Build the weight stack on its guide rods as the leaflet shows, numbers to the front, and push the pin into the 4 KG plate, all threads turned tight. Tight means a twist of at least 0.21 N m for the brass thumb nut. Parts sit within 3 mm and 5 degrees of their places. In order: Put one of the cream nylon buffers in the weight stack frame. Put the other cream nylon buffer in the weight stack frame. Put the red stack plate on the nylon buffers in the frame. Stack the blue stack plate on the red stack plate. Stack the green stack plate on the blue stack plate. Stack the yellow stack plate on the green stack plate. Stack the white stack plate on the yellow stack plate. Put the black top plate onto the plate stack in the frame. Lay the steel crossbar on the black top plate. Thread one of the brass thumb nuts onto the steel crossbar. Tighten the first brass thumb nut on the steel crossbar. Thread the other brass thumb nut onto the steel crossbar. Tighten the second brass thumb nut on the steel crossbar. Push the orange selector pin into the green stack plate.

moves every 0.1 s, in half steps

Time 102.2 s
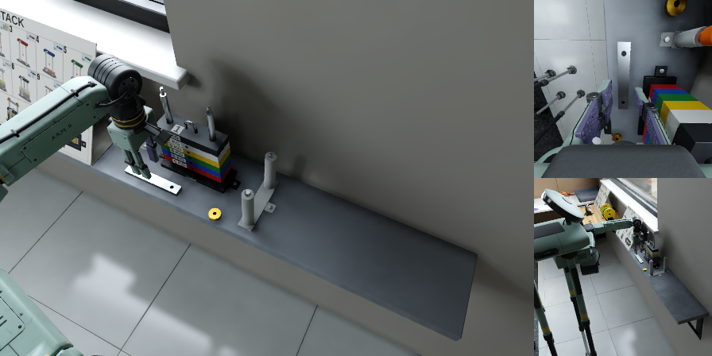C555 R440681386500600500543500590035e390625311

Re501502502
R500498500
hold
hold
hold
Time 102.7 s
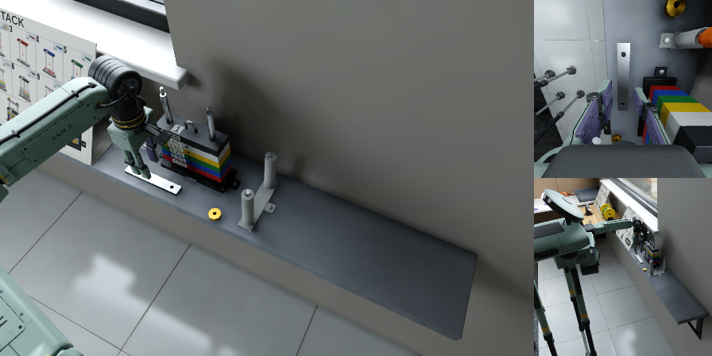C555 R440681386500600500543500590035e390625311

R500520500
R500540500500502500500
R498550501
R498548501
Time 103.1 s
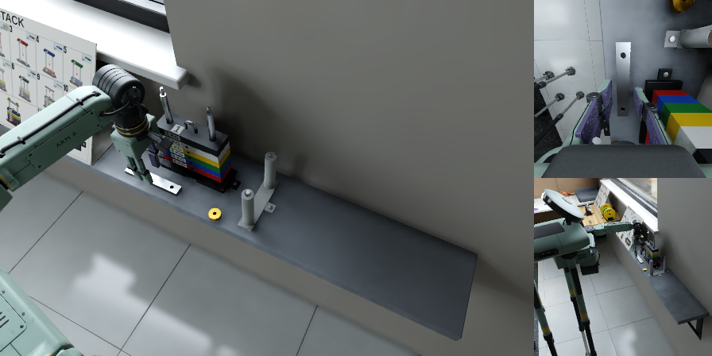C555 R440687386500600500544500590035e389628311

R500542500
R502536499
R500522500
hold
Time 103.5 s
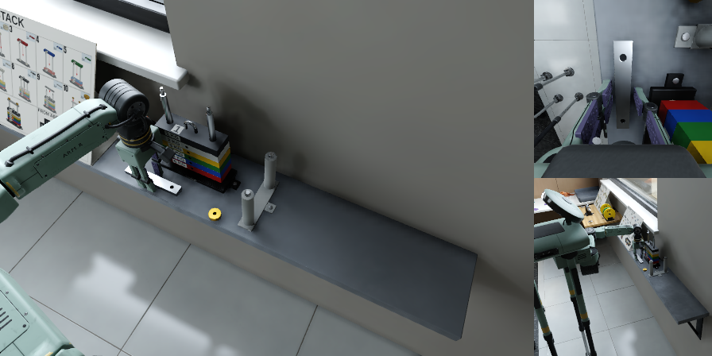C555 R440695386500600500544500590035e389633312

hold
hold
R500500500500500500478
hold
hold
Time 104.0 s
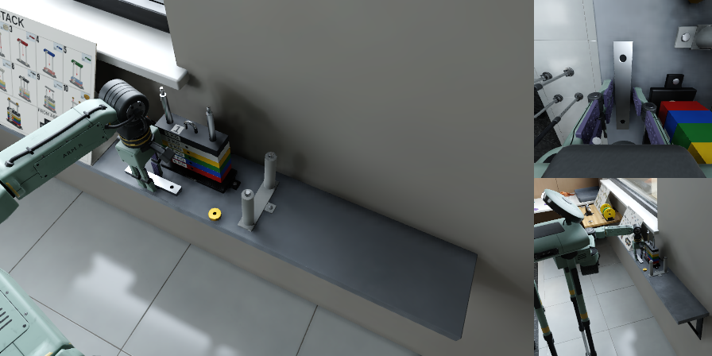C555 R440695386500600500544500590029e389633312

hold
hold
hold
hold
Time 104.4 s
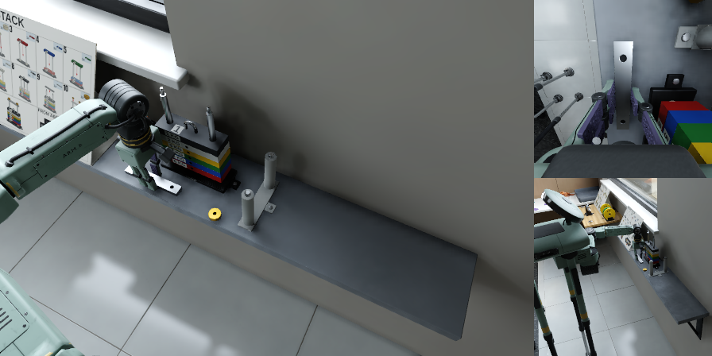C555 R440695386500600500544500590024e389633312

hold
R500474500e500482496
R502444499e505464497
R507414496e507456496
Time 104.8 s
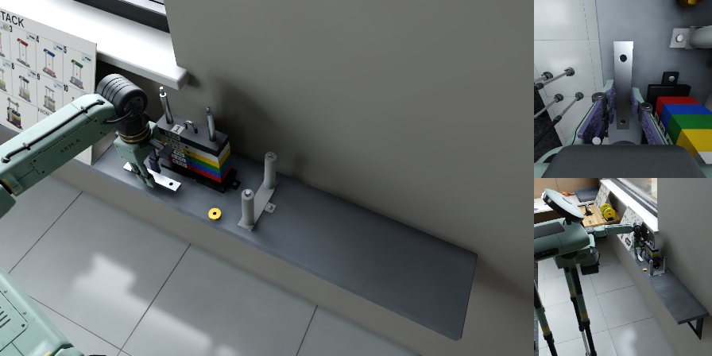C555 R440689386500600500544500590024e389629311

R515402494e514452501
R522390494e520444502
R528382497e527442507
R532384500e531446510
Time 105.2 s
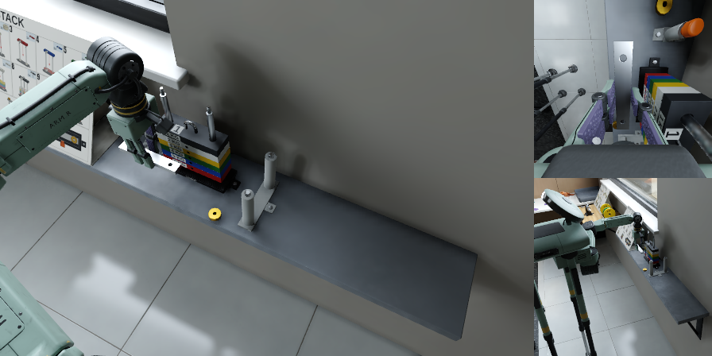C555 R444667385500600500544500590024e393618311

R536384502e538446513
R537386504e544444516
R541390506e551446519
R548398514e559454526
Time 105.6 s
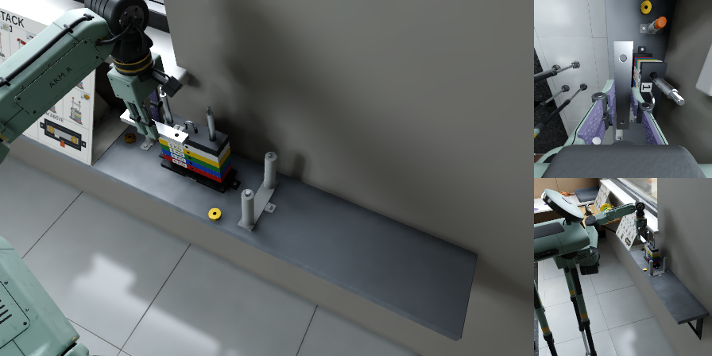C555 R452644385500600500544500590024e402607315

R553408522e567460530
R556434532e570472536
R551466535e562486535
R541490534e548496530
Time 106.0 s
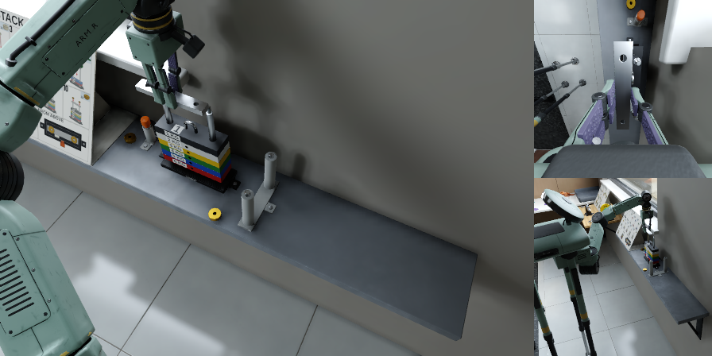C555 R463629391500600499544501590024e416601322

R528502523e530502519
R512504512e511502507
hold
R500498500
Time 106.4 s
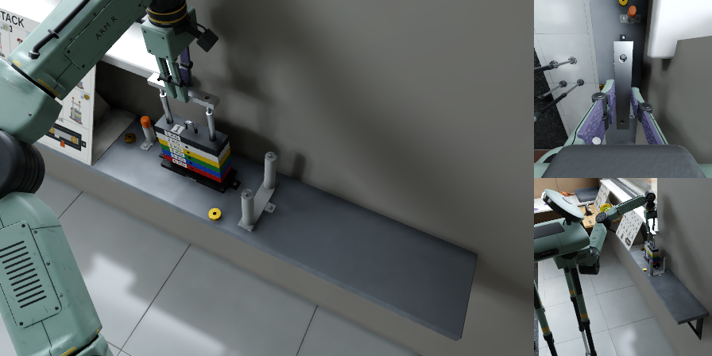C555 R467630395500600500544500590024e420601325

hold
R500500500
R500506500
R500514500
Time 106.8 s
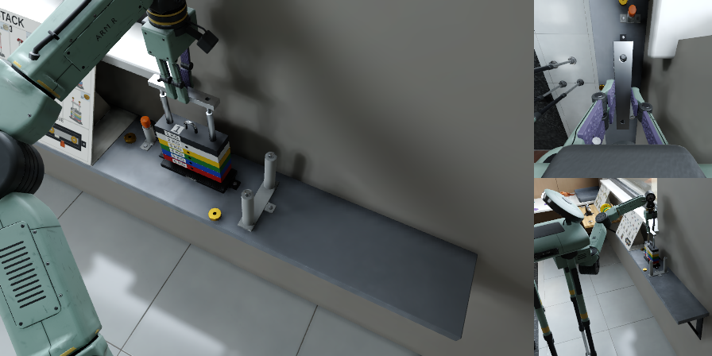C555 R467631395500600500544500590024e420601325

R500518500
R500514500
R500508500
hold
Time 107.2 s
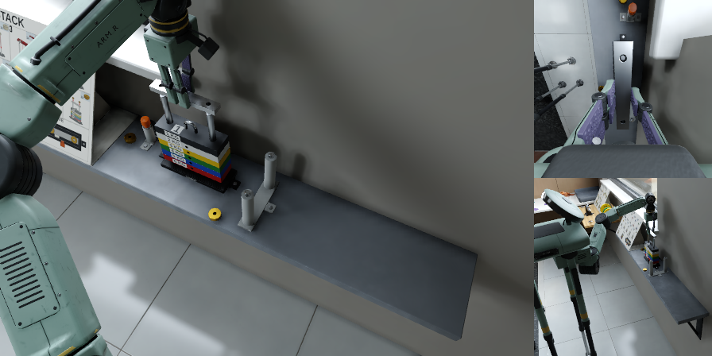C555 R467634395500600500544500590024e418603325

hold
hold
R499504498
R499512498
R500516500
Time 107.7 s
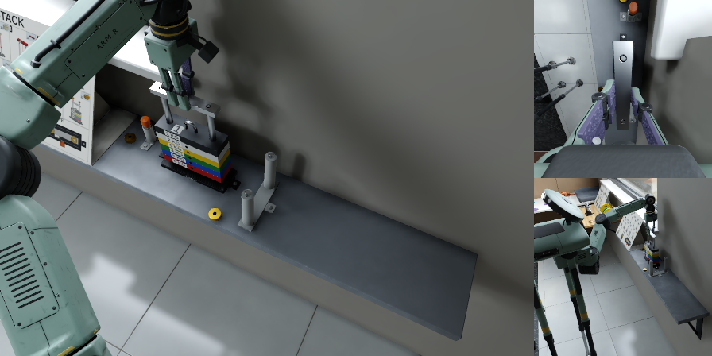C555 R467636395500600500544500590024e418604325

R500514500
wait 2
R500502500
hold
R500504500500500500514
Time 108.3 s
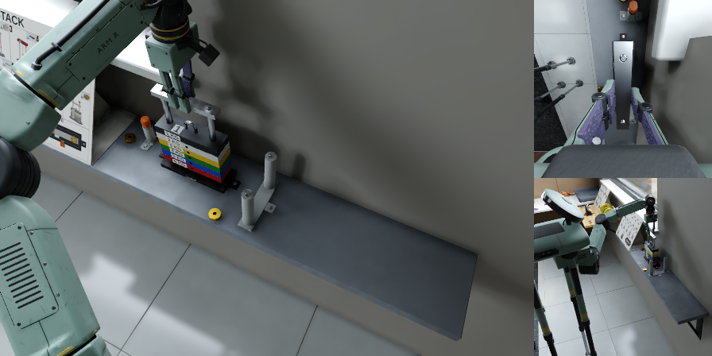C555 R467637395500600500544500590024e417605325

R500500500
R500498500
R500492500
R500488500500500500505
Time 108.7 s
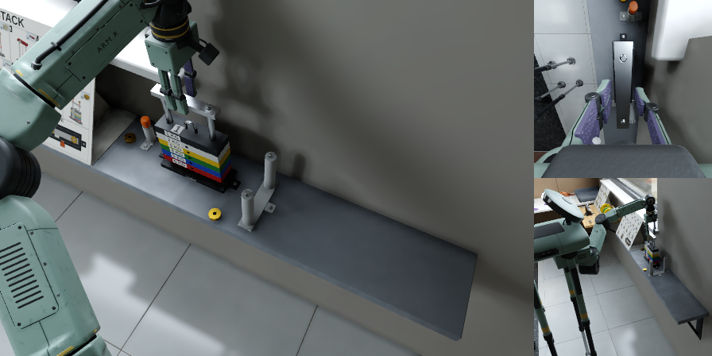C555 R467636395500600500544500590039e417605325

R500476496
R500464488e506478490
R497466463e486474476
R493480437e462482462
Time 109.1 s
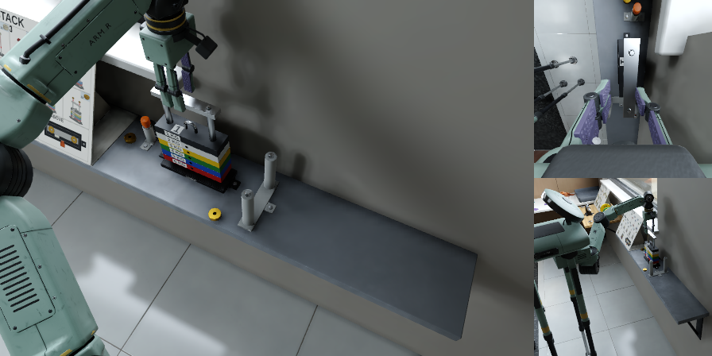C555 R466630389500600500544500590040e417601323

R499510419e444496456
R510544418e444508461
R518578429e450522474
R525600444e461534488
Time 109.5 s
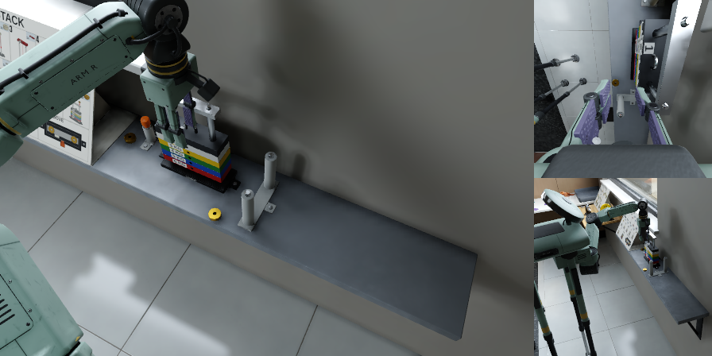C555 R469641374499600501544500590040e406602315

R530612457e470540501
R532616467e480542509
R529612471e487542513
R529606471e489540513
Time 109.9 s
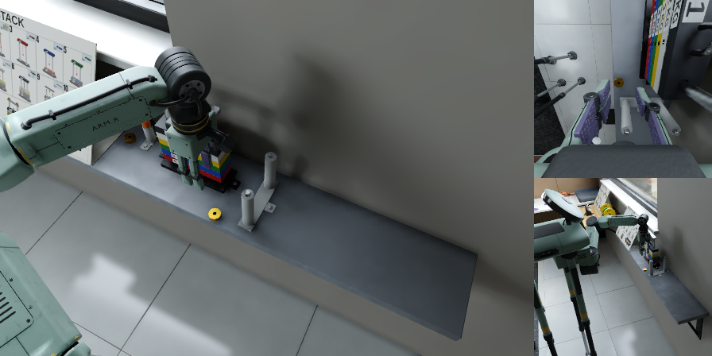C555 R475665367499600500544500590040e401610316

R526590473e493534511
R521578476e494530510
R512558481e494524506
R508536486e495514503
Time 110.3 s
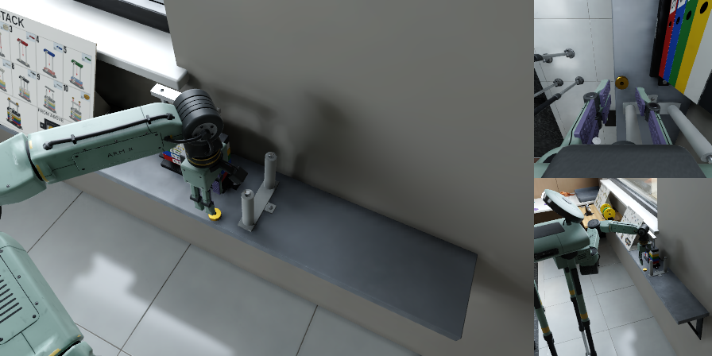C555 R479680362500600500544500590040e400616318

R503516494
hold
R500500500
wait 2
R502520499
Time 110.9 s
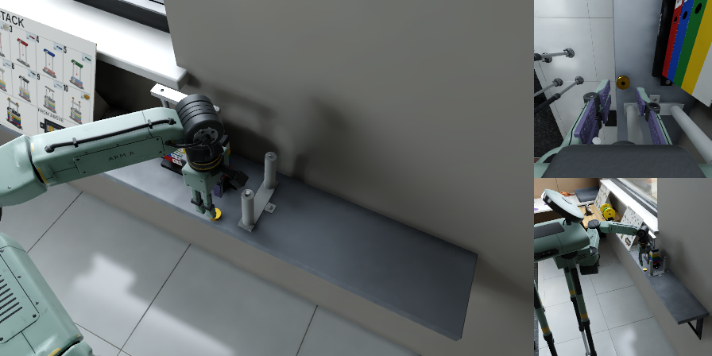C555 R479681362500600500544500590040e400617318

R502540499
R502548499
R500546500
R502542499
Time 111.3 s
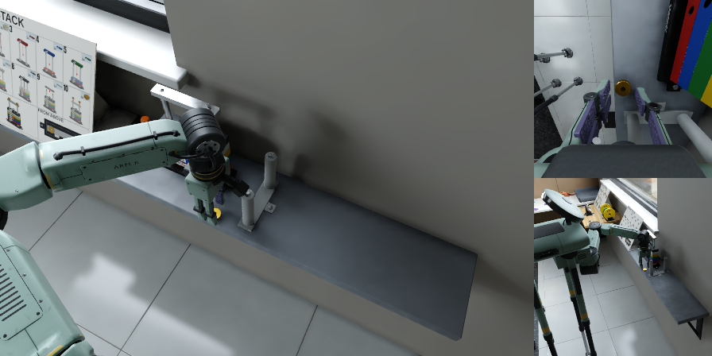C555 R479690362500600500544500590040e400622320

R500536500e500512504
R500520500
hold
hold
hold
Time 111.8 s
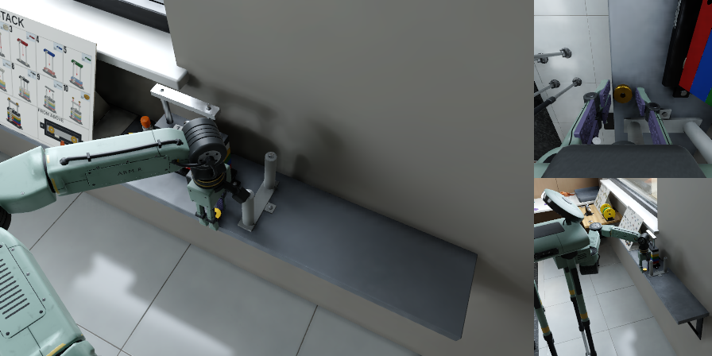C555 R480695362500600500544500590041e400623321

R499500498500500500477
hold
R500500500
hold
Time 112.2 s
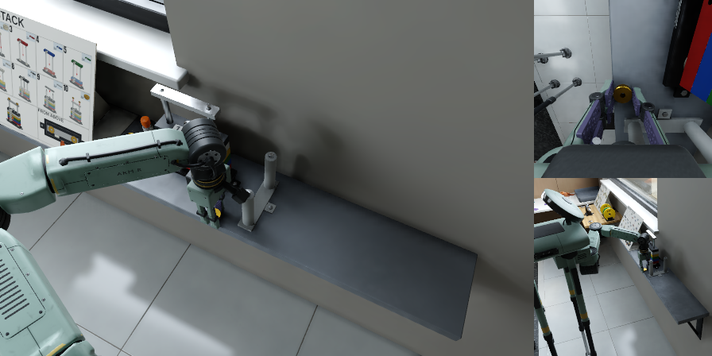C555 R480695361500600500544500590028e400623321

hold
hold
hold
hold
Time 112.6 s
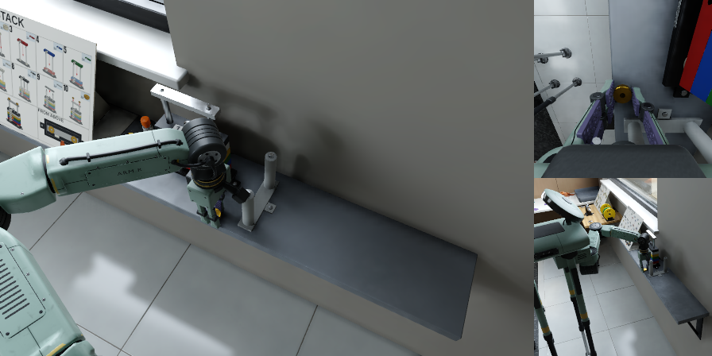C555 R480695362500600500544500590027e400623321

R498472501
R499442503500498500500
R496416509500492500500e505460488
R495402515500484500500e508450486
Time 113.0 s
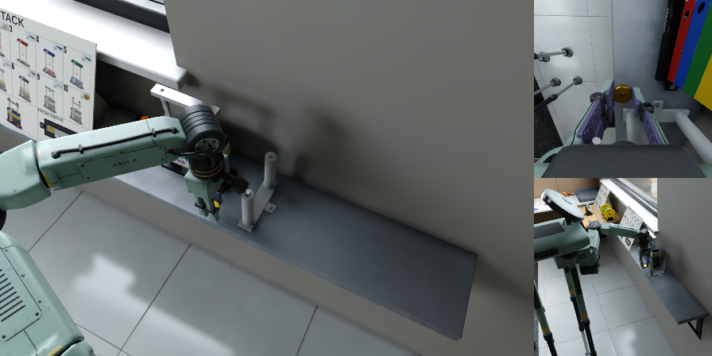C555 R479684362500600500542500591027e400619319

R495388519500476500500e509470495
R493382520500472500500e512478500
R493382520498470501500e520462498
R493380523498468501500e526446494
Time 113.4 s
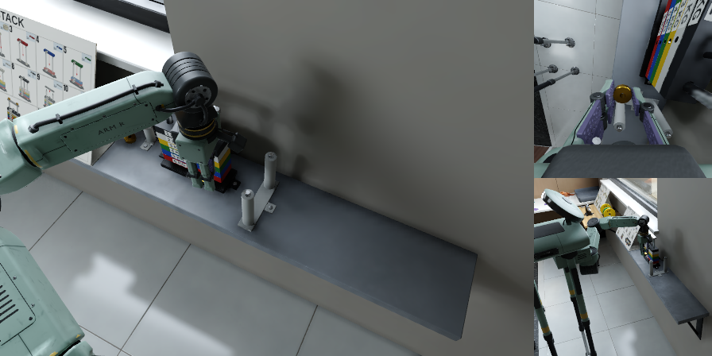C555 R478660367500600500524500597027e402611318

R495380526500464500500e533440492
R496388533500460500500e538442494
R500400544501454502500e550446503
R506416557501446502500e560454511
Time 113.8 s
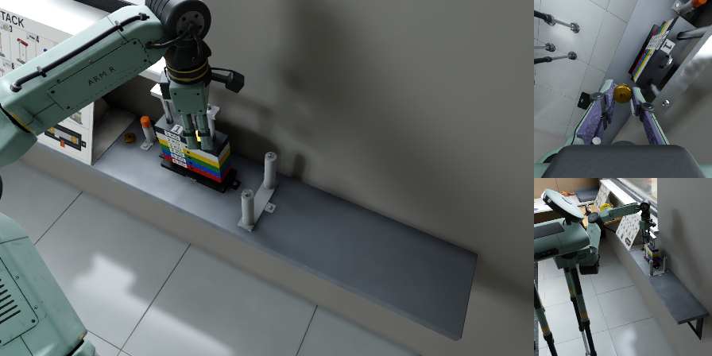C555 R477636373500600500495500600027e411599317

R509450567501444502500e561470520
R511482570500446500500e557484527
R511504558501458502500
R507510540503472501500
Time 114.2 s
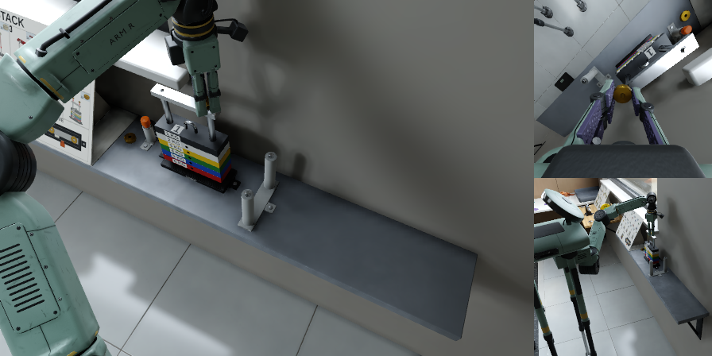C555 R479629386500600499459501591027e422595322

R504508519
R501504506502496499500
hold
hold
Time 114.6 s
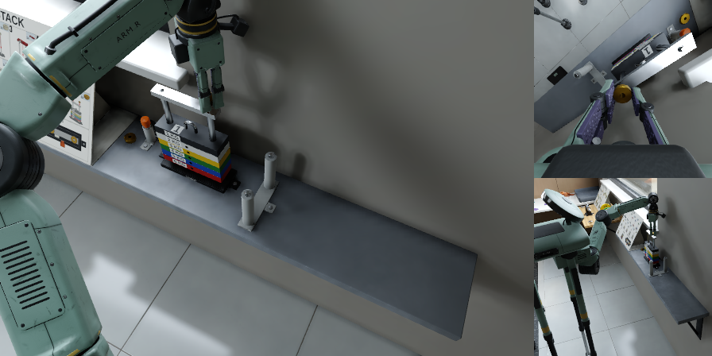C555 R479630389500600500454500589027e424596323

R498508501
R498512501
R498514501
R500514500501508502500
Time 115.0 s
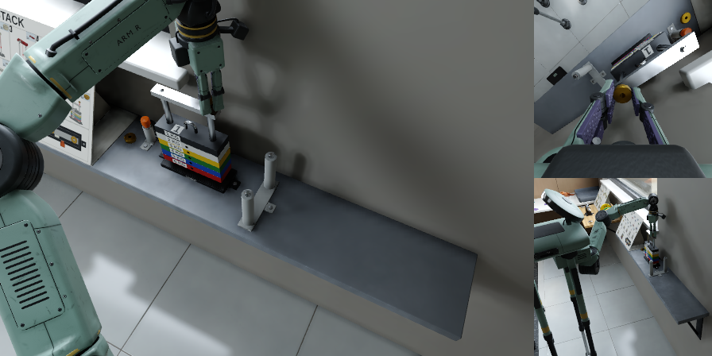C555 R479632389500600500454500589027e423597323

R500510500501550502500
R500506500498596501500e495524512
R500506500498620501500
R500506500498626501500e495530515
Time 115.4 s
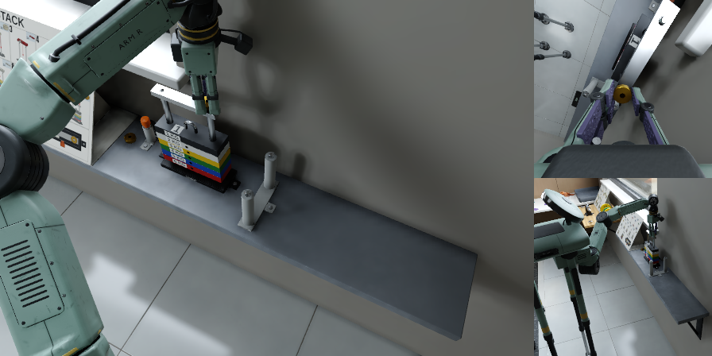C555 R480633389500600500509500600027e422601325

R497506499498624501500
R497506499498626501500e496528514
R497506499498626501500
R497506499498626501500e498526513
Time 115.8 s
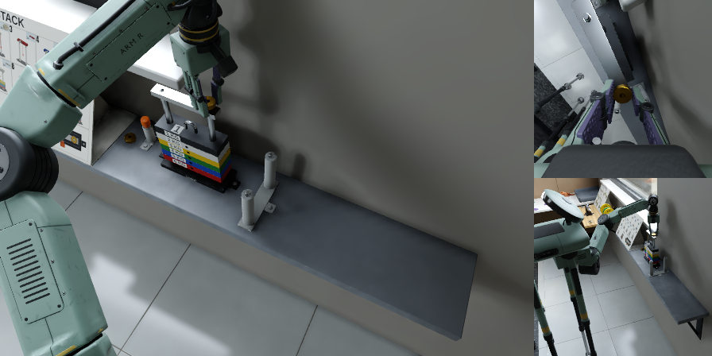C555 R480633389500600501583500556027e422606328

R498504501498626501500
R497504502498624501500e500522512
R497504502498624501500e500508504
R497504502500626500500e496498498
